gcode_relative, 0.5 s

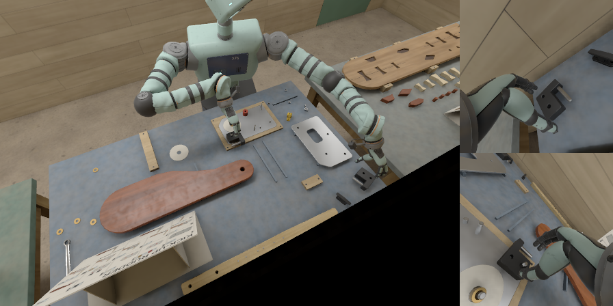R 407 -20 90, -1 0 -100, 97 26 -1, 51, tips 13 7 105, 18 71 106, 3 71 106. L 679 477 66, -1 -1 -100, -84 -55 2, 75, tips 13 4 105, 18 -84 105, 3 -83 105. Base. Camera 984 -110 845, -52 6 -85, 16 99 -3

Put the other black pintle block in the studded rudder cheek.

T1 G91 G1 X0.0 Y0.0 Z0.0 A0.0 B0.0 C0.0 S51.5
T2 G91 G1 X7.4 Y6.7 Z-1.2 A0.1 B0.2 C0.2 S76.2
T2 M100 (thumb) 0.0 1.3 0.0
